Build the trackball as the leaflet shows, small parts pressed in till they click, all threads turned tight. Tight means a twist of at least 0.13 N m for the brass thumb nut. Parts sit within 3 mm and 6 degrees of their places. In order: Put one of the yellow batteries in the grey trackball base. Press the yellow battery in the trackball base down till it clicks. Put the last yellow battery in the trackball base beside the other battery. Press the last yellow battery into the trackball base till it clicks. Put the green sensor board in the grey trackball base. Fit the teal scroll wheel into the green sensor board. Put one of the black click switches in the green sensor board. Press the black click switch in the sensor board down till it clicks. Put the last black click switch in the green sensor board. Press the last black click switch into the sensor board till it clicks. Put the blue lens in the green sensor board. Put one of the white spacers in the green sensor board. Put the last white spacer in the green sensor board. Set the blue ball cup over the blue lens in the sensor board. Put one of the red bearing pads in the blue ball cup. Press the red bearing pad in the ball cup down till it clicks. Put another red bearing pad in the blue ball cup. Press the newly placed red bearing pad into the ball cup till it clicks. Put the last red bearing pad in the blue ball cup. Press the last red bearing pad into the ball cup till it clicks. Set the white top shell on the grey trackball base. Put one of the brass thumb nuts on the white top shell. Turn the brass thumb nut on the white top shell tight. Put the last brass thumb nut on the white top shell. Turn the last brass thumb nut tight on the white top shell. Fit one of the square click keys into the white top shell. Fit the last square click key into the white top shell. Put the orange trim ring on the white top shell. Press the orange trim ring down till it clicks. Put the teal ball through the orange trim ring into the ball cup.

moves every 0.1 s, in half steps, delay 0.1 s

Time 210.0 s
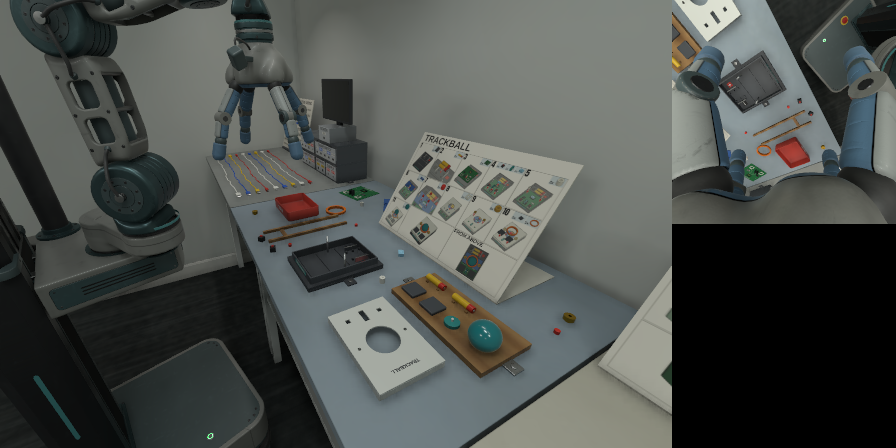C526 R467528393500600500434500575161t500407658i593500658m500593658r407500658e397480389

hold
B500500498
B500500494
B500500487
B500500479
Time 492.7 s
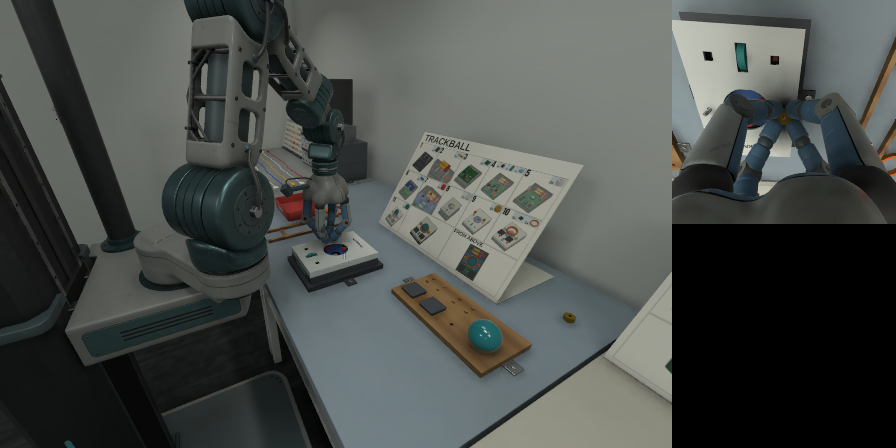C526 R492590418500600500537501593014t500484658i516500657m500517658r483500657e468478369

R500500500500612500500
R501500498498612499500
R501500498498612499500
R500500500500612500500
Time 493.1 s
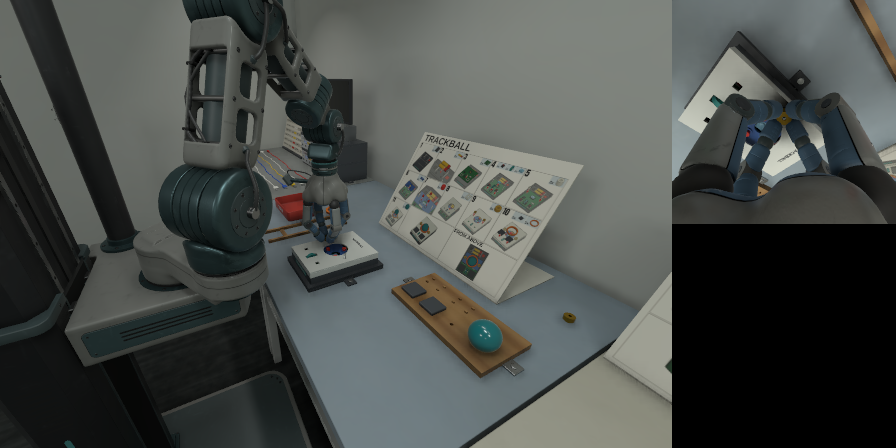C526 R492590418500600499594501535014t500484658i516500657m500517658r483500657e468478369

R501500498501612498500e494506494
R501500498501612498500
R501500498500612500500
R501500498500612500500
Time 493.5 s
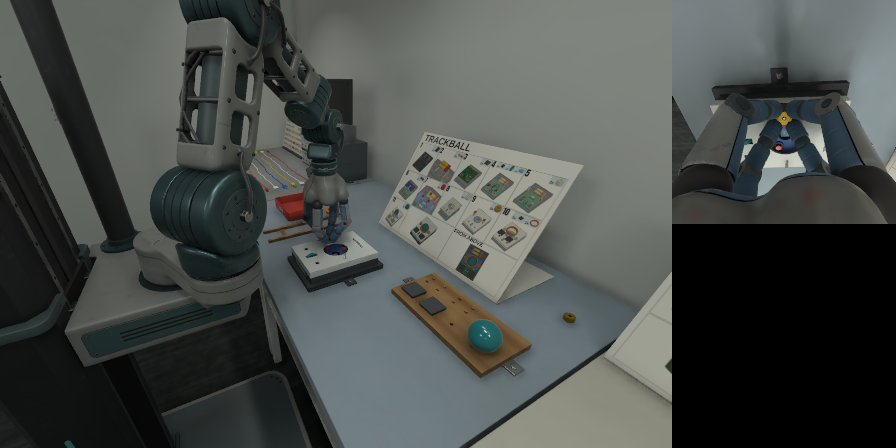C526 R492590418500600499589500455014t500484658i516500657m500517658r484500657e467479368

R501500498500612500500
R500500500500610500500
R500500500500610500500
R500500500498612499500e492506498
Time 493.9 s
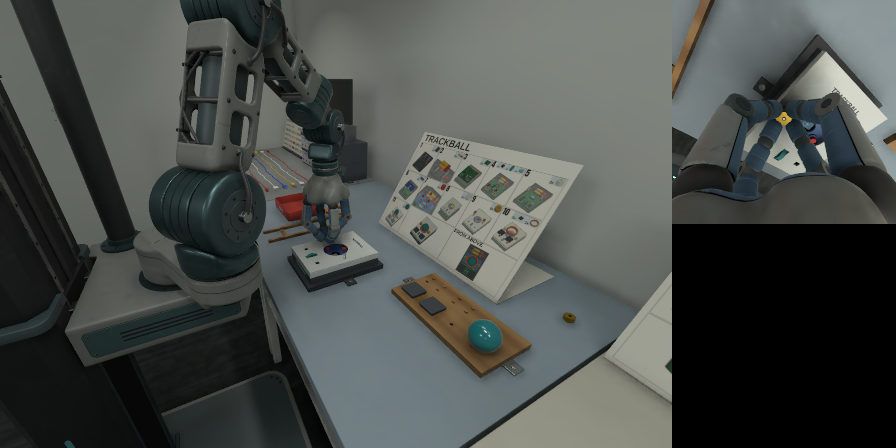C526 R492590418499600500527500404014t500484658i516500657m500517658r483500657e467479368

R500500500498588499500
R498500499501542498500
R500500500
R500500500500500500500t500506497r507500497
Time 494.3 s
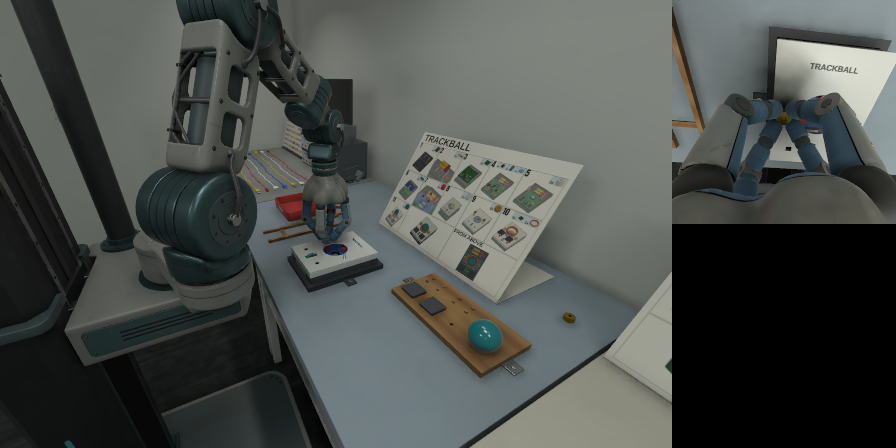C526 R492590418500600500477500403014t500484658i516500657m500517658r483500657e466480368

hold
hold
R500498500t500503499i496500499m500496498r504500499
R500496500500494500500t500500501i501500500m500499500r501500500
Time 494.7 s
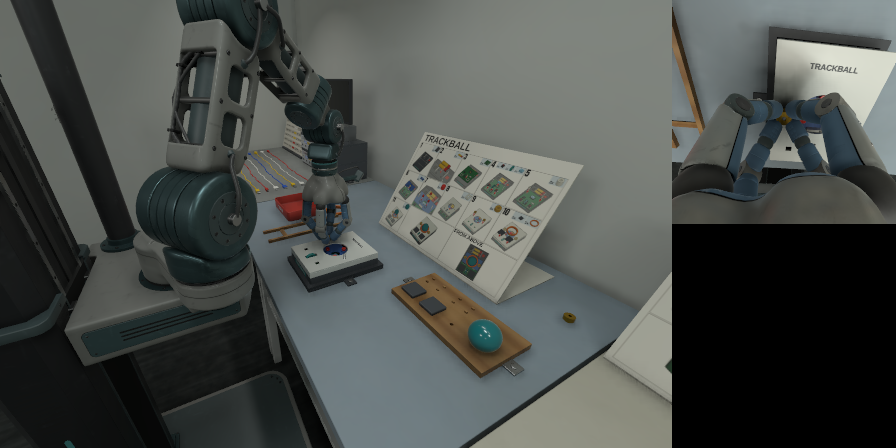C526 R492590418500600499478499403014t500484658i516500657m500517658r483500657e466480368

R500498500500454500500t500498500i502500500m500502500r498500500
R500498500500412500500t500496499i504500499m500504499r496500499
R500500500500392500500t500496499i504500499m500504499r496500499
R501500498500390500500i502500500
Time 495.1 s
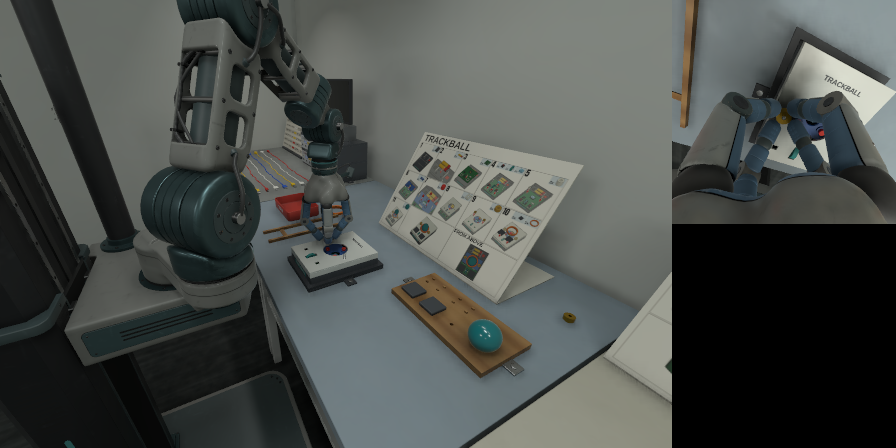C526 R492590418500600499520499402020t500481658i519500657m500520658r480500657e466479368

R500500500501390503500t500498500i501500500r499500500
R500500500499388502500i501500501
R500500500500388500500
R500500500500388500500
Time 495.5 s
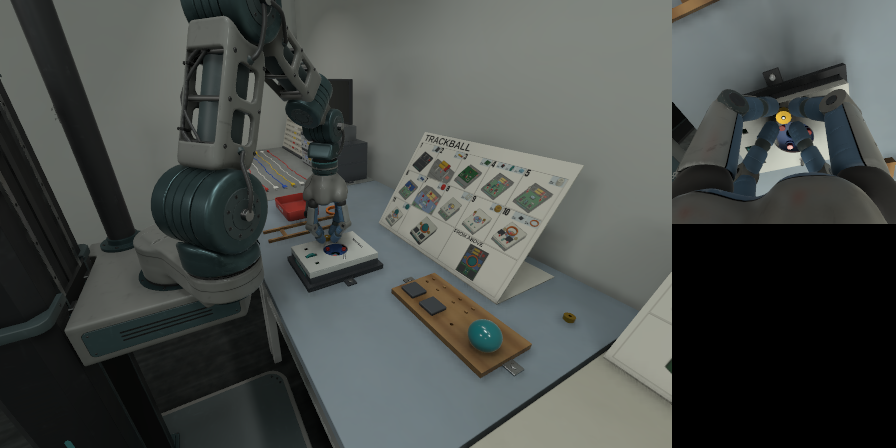C526 R492590418500600499586500449025t500478657i521500657m500522657r478500657e467479368

R500500500500388500500
R502500501500390500500e498504499
R500500500499390502500
R498500499499388502500
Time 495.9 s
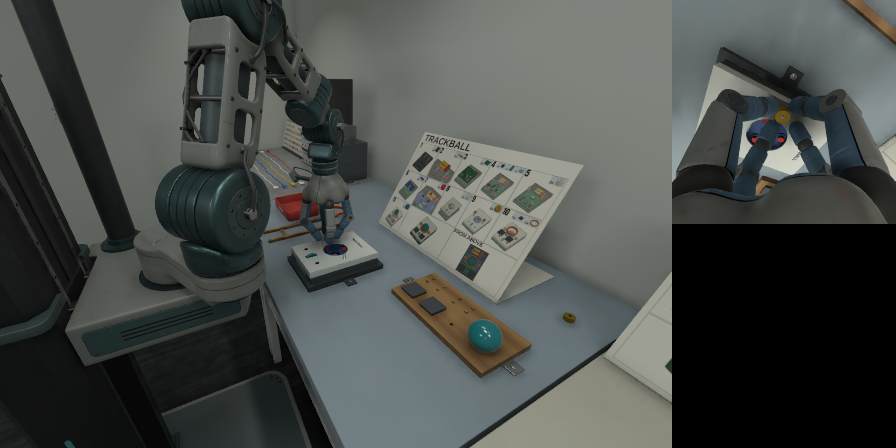C526 R492590418500600499596500528025t500478657i522500658m500522657r478500657e467478368

R499500502500388500500
R500500500500390500500
R501500498500390500500
R500500500500388500500
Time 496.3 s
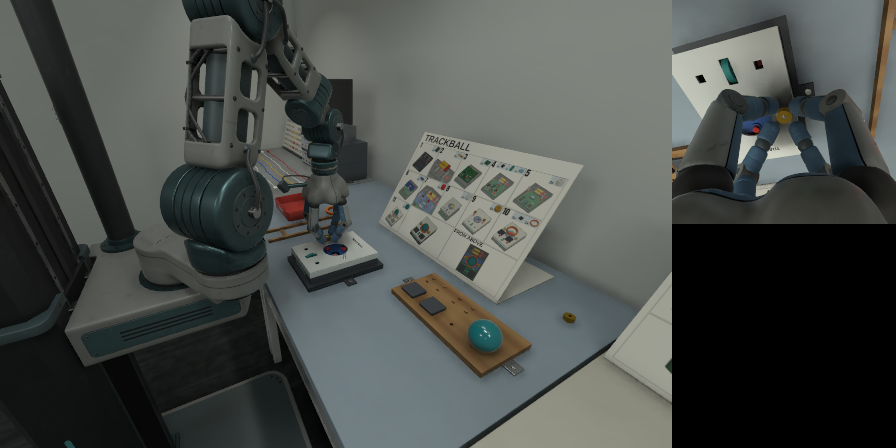C526 R492590418500600499544501590025t500478657i522500658m500522657r478500657e468478369

R500500500499388502500
R500500500499388502500
R500500500500388500500
R500500500500390500500
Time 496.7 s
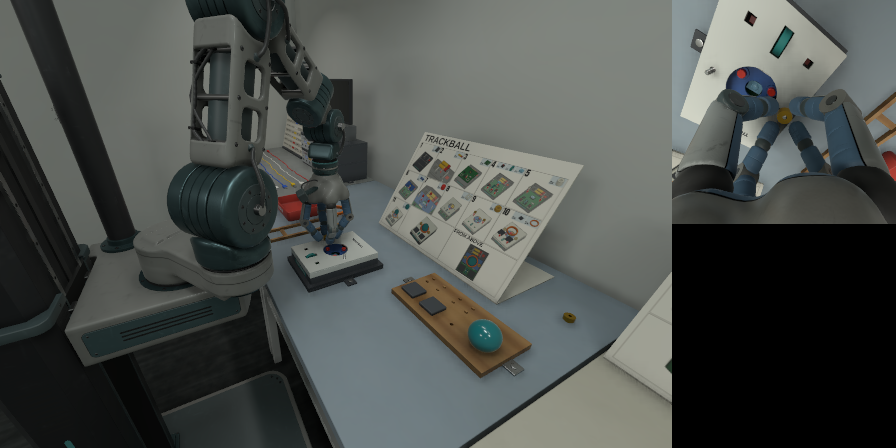C526 R492590418499600499463500593025t500478657i522500658m500522657r478500657e468477369

R500500500500390500500
R500500500500388500500
R500498500500388500500
R500498500500390500500e496502495
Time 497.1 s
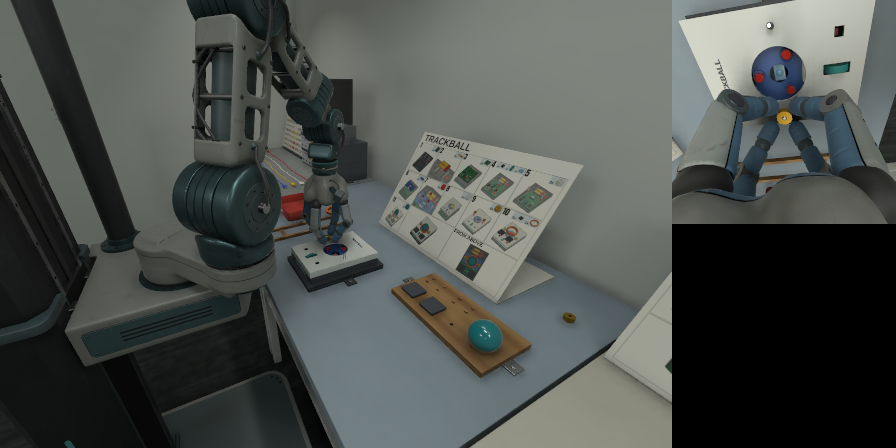C526 R492590418500600499406500535025t500478657i522500658m500522657r478500657e468477369

R500500500500390500500
R498500499502388501500
R501500503502388501500
R500500500500396500500
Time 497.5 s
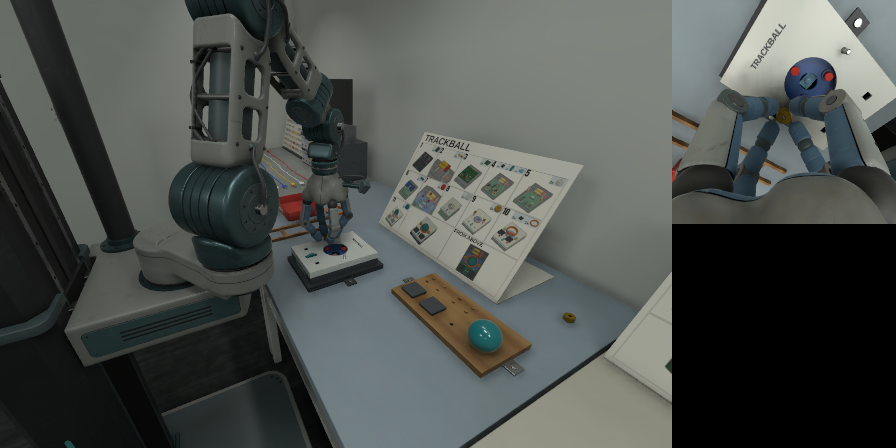C526 R492589418500600500411499455025t500478657i522500658m500522657r478500657e468477369

R500500500500434500500
R500500500
hold
hold
